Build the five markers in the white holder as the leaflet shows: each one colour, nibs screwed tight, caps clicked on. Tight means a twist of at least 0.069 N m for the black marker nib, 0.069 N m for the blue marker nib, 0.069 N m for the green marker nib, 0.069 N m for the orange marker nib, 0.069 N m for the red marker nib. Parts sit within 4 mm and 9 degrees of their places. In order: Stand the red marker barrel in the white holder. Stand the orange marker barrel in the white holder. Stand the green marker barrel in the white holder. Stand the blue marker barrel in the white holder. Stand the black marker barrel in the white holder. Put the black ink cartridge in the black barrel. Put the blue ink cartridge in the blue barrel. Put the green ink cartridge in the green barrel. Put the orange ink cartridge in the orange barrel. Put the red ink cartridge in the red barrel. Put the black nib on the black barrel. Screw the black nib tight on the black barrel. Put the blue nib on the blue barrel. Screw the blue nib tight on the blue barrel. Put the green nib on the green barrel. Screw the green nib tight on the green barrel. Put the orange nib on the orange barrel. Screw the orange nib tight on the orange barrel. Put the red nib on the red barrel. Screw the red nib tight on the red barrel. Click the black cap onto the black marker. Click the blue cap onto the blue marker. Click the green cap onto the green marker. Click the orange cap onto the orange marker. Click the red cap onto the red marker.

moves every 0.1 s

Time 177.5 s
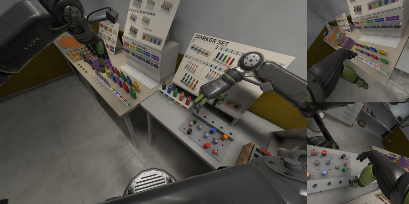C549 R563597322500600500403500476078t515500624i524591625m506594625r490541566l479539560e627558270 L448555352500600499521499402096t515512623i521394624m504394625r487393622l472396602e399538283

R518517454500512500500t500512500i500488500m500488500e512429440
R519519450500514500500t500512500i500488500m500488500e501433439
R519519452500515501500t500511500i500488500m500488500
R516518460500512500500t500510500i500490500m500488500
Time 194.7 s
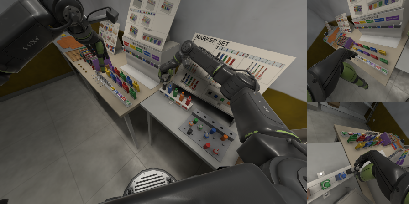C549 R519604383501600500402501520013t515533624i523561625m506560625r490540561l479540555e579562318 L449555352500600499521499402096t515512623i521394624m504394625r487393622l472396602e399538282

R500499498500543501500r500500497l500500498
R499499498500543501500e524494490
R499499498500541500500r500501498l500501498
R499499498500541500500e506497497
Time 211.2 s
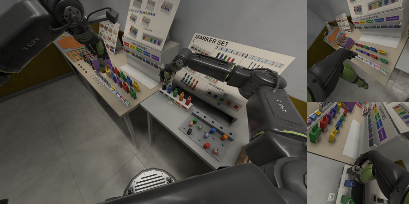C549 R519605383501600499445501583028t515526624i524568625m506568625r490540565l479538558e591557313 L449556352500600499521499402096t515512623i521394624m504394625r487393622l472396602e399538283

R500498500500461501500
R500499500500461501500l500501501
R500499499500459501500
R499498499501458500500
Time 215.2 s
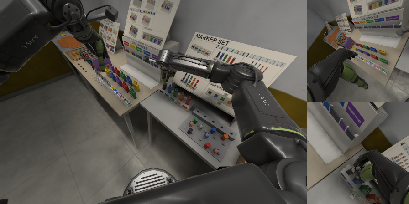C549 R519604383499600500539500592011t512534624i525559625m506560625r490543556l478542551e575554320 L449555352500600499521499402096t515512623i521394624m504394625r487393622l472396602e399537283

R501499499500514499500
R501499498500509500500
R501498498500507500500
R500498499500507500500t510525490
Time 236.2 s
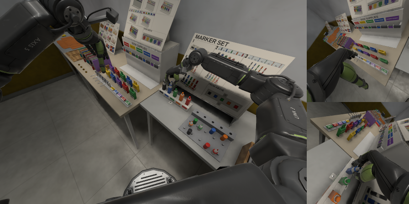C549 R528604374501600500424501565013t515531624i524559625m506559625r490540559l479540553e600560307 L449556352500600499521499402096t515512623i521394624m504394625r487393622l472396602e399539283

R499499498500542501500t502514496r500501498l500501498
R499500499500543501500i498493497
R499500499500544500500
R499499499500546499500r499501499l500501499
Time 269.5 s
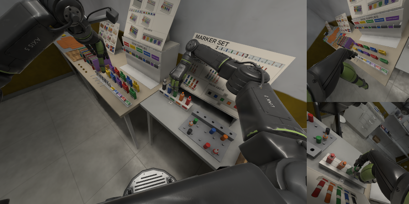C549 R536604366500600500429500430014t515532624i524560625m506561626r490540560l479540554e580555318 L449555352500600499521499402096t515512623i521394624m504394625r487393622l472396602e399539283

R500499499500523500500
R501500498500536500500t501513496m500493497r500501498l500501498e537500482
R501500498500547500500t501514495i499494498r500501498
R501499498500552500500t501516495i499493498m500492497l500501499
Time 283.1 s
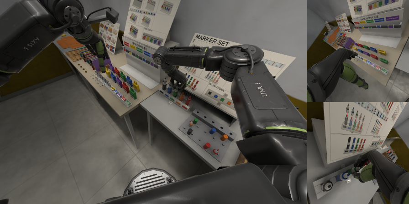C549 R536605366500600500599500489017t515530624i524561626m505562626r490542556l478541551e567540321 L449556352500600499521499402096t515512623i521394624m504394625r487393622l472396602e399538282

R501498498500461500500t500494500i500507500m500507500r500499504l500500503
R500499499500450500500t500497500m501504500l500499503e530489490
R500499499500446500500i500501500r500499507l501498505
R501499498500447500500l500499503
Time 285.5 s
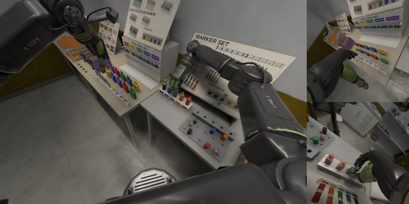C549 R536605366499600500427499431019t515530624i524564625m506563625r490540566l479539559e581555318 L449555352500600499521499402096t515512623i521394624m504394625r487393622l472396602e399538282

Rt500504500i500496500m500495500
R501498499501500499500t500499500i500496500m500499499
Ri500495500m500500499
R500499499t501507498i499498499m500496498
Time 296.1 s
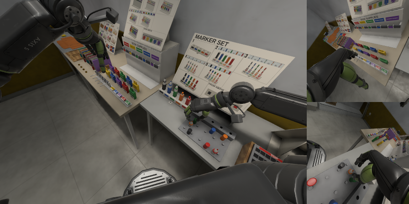C549 R551612316500600499405500530029t515525624i523569625m507569625r490541566l479539559e630554262 L448555352500600499521499402096t515512623i521394624m504394625r487393622l472396602e399538283

R500523499
R500525499
R500521499501500500500t500504500i500496500m500495500
R500513499
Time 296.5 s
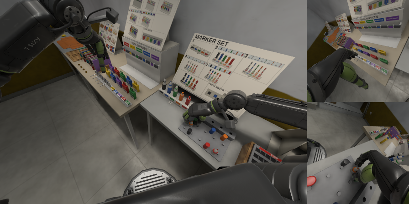C549 R551622316500600499405500530027t515526624i523568625m507568625r490541566l479539559e630554264 L448555352500600499521499402096t515512623i521394624m504394625r487393622l472396602e399538283

R500505499t500504500i500496500m500495500
Rt500504500i500496500m500495500
R499499498t500504500i500496500m500495500
Rt500504500i500496500m500495500
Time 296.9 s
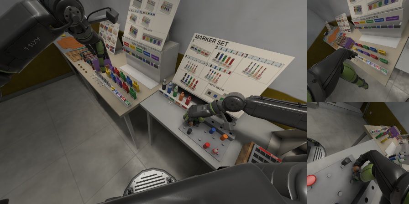C549 R551624316500600500405500530017t515530624i524563625m507561626r490541566l479539559e630554264 L448555352500600499521499402096t515512623i521394624m504394625r487393622l472396602e399538283

R499499499t500499500i500495500m500499500
Rt500505498i500498499m500497498r500500499
Rt501512496i499496498m499495497r500500497l500501498
R500497499l501500497
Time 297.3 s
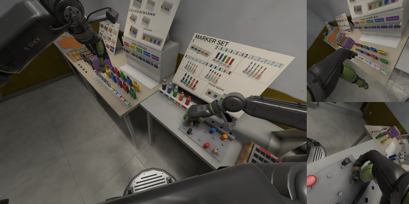C549 R551624316500600500405500530014t515531624i524561625m506560625r490541565l479539559e630554264 L448555352500600499521499402096t515512623i521394624m504394625r487393622l472396602e399538283

R499487501500498500500r500500497l501501497
R498475505500494500500r499500497l501501497
R497470515500484500500i499495499
R495471525500474500500r500500497l500500498
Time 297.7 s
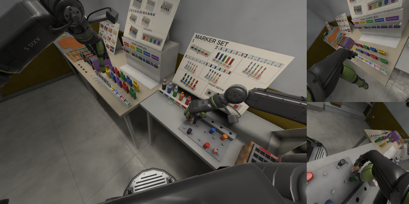C549 R551615320500600500402500519014t515532624i523561625m506559625r490541561l479540555e629553268 L448555352500600499521499402096t515512623i521394624m504394625r487393622l472396602e399538284

R493474531500470500500t501512497i499494498m500495498l500500498e480482547
R493478532500469500500t501514497i499493498m500494498r500501497l500500498e476480548
R494481531500469500500t501514496l500501498e471482547
R494484529500468500500r500501497l500501498
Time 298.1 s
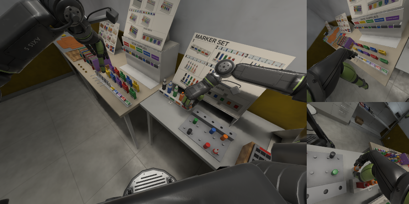C549 R549606332500600499402500478013t515533624i523561625m506560625r490541559l479540553e618545288 L448556352500600499521499402096t515512623i521394624m504394625r487393622l472396602e399538283

R494484530501468500500i499492497m500493497r500501498
R494486530501469500500
R493487531500469499500
R494488530500470499500
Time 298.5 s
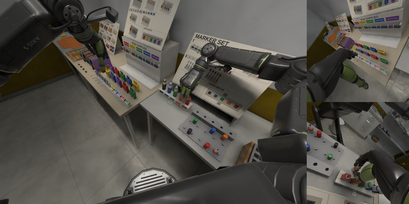C549 R546599348499600499428499431013t515533624i524561625m506559625r490542557l478541551e601542306 L448555352500600499521499402096t515512623i521394624m504394625r487393622l472396602e399538283

R494490525501474500500e456496528
R496494518501480499500e463497521
R498498511501487499500e474500514
R499501506501493499500
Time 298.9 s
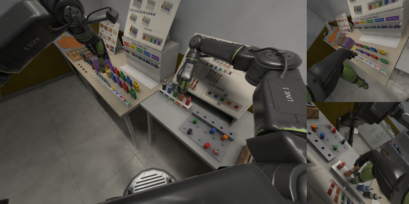C549 R544598357499600500453499412013t515533624i524561625m506559625r490542557l478541551e586541315 L449556352500600499521499402096t515512623i521394624m504394625r487393622l472396602e399538283

R500501502500497499500
hold
hold
R500499498501500500500
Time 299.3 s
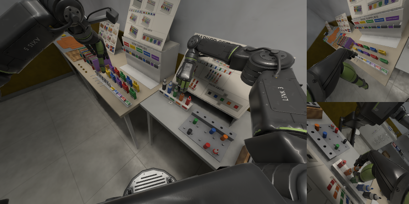C549 R544598358500600499456499410013t515533624i524561625m506559625r490542557l478541551e584542316 L449556352500600499521499402096t515512623i521394624m504394625r487393622l472396602e399538283

hold
hold
hold
R500500499
R500502500499500501500
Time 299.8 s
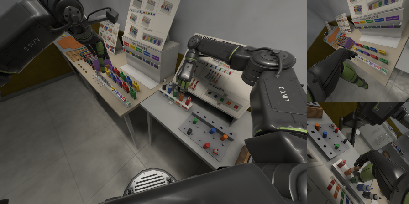C549 R544598358500600500456500410013t515533624i524561625m506559625r490542557l478541551e584542316 L449556352500600499521499402096t515512623i521394624m504394625r487393622l472396602e399538283

R500504500
R500505499
R500504498
R500504498
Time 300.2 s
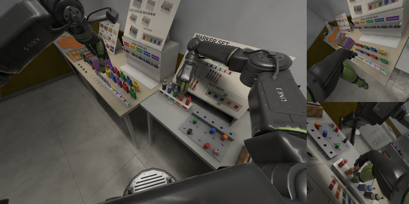C549 R545601358499600499456499410013t515533624i524561625m506559625r490542557l478541551e584543316 L449556352500600499521499402096t515512623i521394624m504394625r487393622l472396602e399538283

R499504499
R499505499
R500504499
R500504499
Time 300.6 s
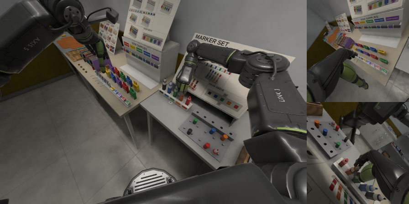C549 R545603358499600499456499410013t515533624i524561625m506559625r490542557l478541551e584545317 L449556352500600499521499402096t515512623i521394624m504394625r487393622l472396602e399538283

R500503498
Rt500514496m500494498r499501499l500501499
hold
R500500499
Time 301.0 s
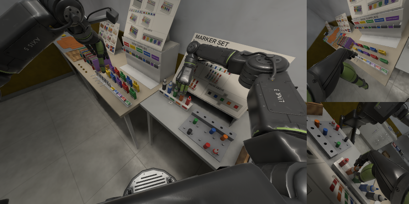C549 R545604358499600499456499410013t515533624i524561625m506559625r490543556l478542551e584545317 L449556352500600499521499402096t515512623i521394624m504394625r487393622l472396602e399538283

hold
R500500499500508500500
R500500499500522500500
R501500498500536500500e529499486
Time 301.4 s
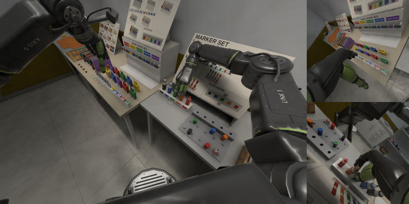C549 R545604358499600499448499415013t514533624i524561625m506560625r489543556l478542550e588545315 L449556352500600499521499402096t515512623i521394624m504394625r487393622l472396602e399538283

R501500498500546500500
R501500498500552500500e544496469
R501501497500554501500
R500501497501551501500e536494467
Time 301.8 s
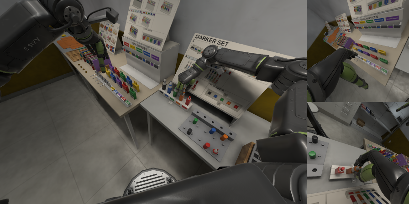C549 R545604358499600500402499479013t514533624i524561625m506560625r489543556l478542550e606544303 L449555352500600499521499402096t515512623i521394624m504394625r487393622l472396602e399538283

R500500498501547500500
R499501498500544500500
R499501498500539501500t503514495
R499501498500534501500
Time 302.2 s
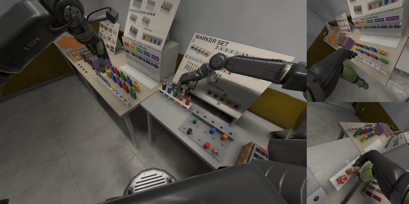C549 R545604358499600501410499543013t514533624i524561625m506560625r489543556l478542550e615541292 L448555352500600499521499402096t515512623i521394624m504394625r487393622l472396602e399538283

R499501497500532500500
R499501497500531500500e503496495
R499501498500531500500e502505499
R499501498500532499500
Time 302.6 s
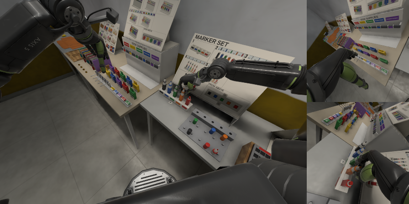C549 R544604357499600501439498579013t514533624i524561625m506560625r489543556l478542550e617540289 L449556352500600499521499402096t515512623i521394624m504394625r487393622l472396602e399538283

R499501498500534499500
R499501498500538500500
R499501498500542500500
R499500499500547499500
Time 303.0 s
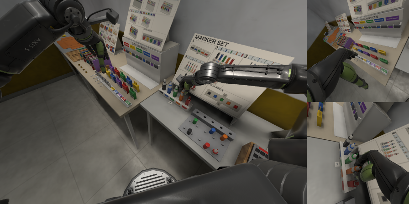C549 R544604357500600501492499600013t514533624i524561625m506560625r489543556l478542550e612539295 L448556352500600499521499402096t515512623i521394624m504394625r487393622l472396602e399538283

R499501499500551499500e462488534
R498500499500553499500
R499500499500553499500
R499500499500554499500e455498529
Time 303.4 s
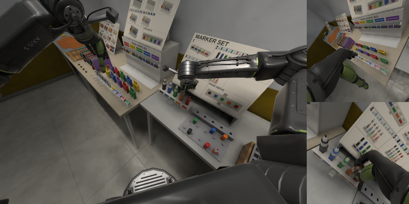C549 R544604357501600501565499576013t514533624i524561625m506560625r489543556l478542550e596535309 L449555352500600499521499402096t515512623i521394624m504394625r487393622l472396602e399538283

R499500499499552499500t503511497i499494499m500494498
R499500499499544499500t501504499i499498499m500498499e466502517
R499500499500532500500t500499500i500501500m500501500e474496510
R500498499500510501500t500497500i500503500m500503500
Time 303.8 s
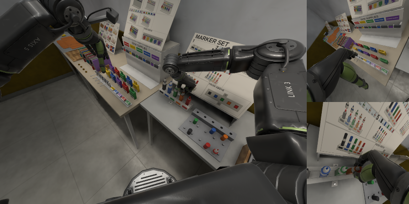C549 R544604357501600499597499525014t515532624i524561625m507560625r489543556l478542550e582535316 L449556352500600499521499402096t515512623i521394624m504394625r487393622l472396602e399538283

R501497499500487502500t500496500i500505500m500505500
R501497498500467501500t500495500i500506500m500508500r500499502l500499501e523493488
R501498498500453500500t500497500i500504500m500506500r500498506l501498505
R500499498500447500500m500503500r500499505l500498504
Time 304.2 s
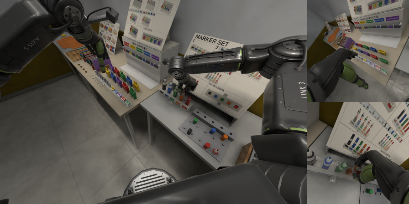C549 R544604357500600499580501560026t514526624i524567625m507568625r490542558l478541552e591532311 L449555352500600499521499402096t515512623i521394624m504394625r487393622l472396602e399538283

R500499499500446501500r500499503l501498506
R500499499500446501500r501498504
R500499499501446500500l501499504e539511468
R500498499501451500500
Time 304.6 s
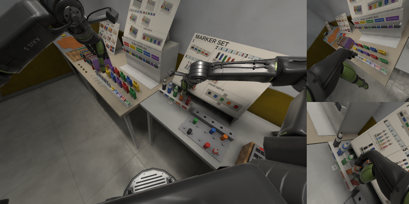C549 R544604357500600499509501600027t514526624i524568625m507568625r490539564l479539558e609537298 L448556352500600499521499402096t515512623i521394624m504394625r487393622l472396602e399538283

R500498499501457501500r500500502
R500499499500460501500
R500499500500463501500r499501501
R500498500500465501500e504503495
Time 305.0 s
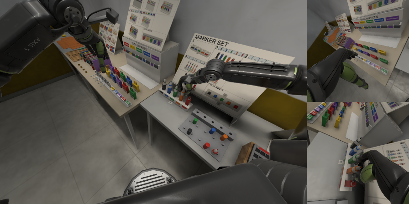C549 R544604357500600499456501590027t514526624i524568625m507568625r490539565l479539559e616541290 L448556352500600499521499402096t515512623i521394624m504394625r487393622l472396602e399538283

R500498500500467500500
R500498500500466500500e499512504
R500499500500465500500e497521508
R500499499501464500500e493520512
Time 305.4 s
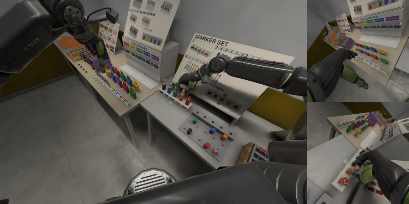C549 R545604358500600499414501551027t514526624i524568625m506567625r490540566l479539559e616545292 L448556352500600499521499402096t515512623i521394624m504394625r487393622l472396602e399538283

R499499498500458500500e486520520
R499499499500452500500
R499499500500448500500
R499499500500446500500
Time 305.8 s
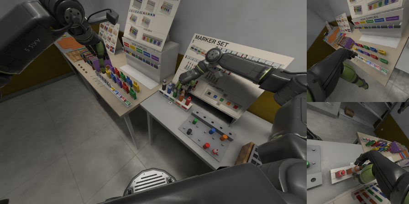C549 R545604358500600500401500484027t514526624i524568625m507568625r490540566l479539559e607552302 L448556352500600499521499402096t515512623i521394624m504394625r487393622l472396602e398539283

R499499499500445500500e456500535
R499498499500447499500t501502500i500498500m500497500e454493531 Le502500501
R499497499501455499500t501504500i500497500m500495500
R499498499501466499500i500496500m500495500
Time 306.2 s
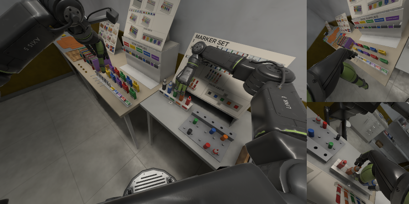C549 R544604358499600500441499419023t515528624i524566625m507566625r490540566l479539559e590551314 L449556352500600499521499402096t515512623i521394624m504394625r487393622l472396602e399538283

R500498499500481498500i500496500m500495500
R501499499500493498500t500503500i500496500m500495500
R501499499i500496500m500495500
Rt500498501i500496501m499500500
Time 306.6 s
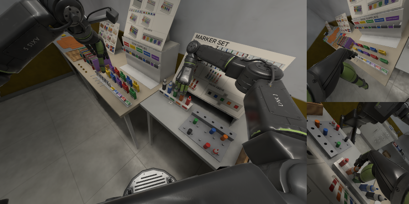C549 R544604358500600500456500410016t515530624i524562625m507560626r490540566l479539559e585551316 L449555352500600499521499402096t515512623i521394624m504394625r487393622l472396602e399538283

Rt500501500i499500500m500498499
R500499499500511500500t501508498i499498499m500496498r500501499l500501499
R500499499500525500500t501513496i499498498m500494498r500500497l501500497e518499491 Le501501501
R500499498501538500500i500496499l501500497
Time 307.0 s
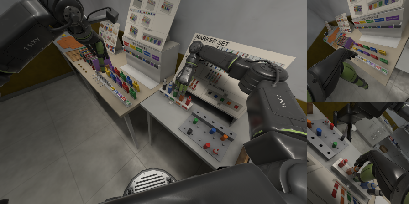C549 R545604358500600500440500420015t515531624i523561625m507560625r490540564l479539558e590551314 L449556352500600499521499402096t515512623i521394624m504394625r487393622l472396602e399538283

R500499498501548500500t502512496i499495498m499494497r500500497l501500497
R501499498500553500500t502512497i499493498m499493497r500500497l501500497e541499471
R500499498500553501500t502513496m500492496
R499499498501552501500m500493497r500501497l500500498
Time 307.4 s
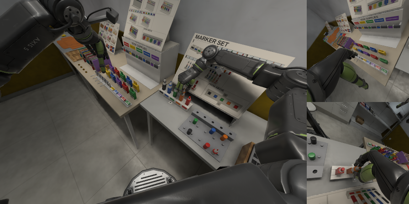C549 R545604358501600500404501473013t515532624i524561625m506559625r490540561l479539555e607551302 L449556352500600499521499402096t515512623i521394624m504394625r487393622l472396602e399538283

R499499498500550500500r500501497l500500498e527493471
R499499498500546501500
R499499498501541501500r500501498l500501498
R499499499501538500500
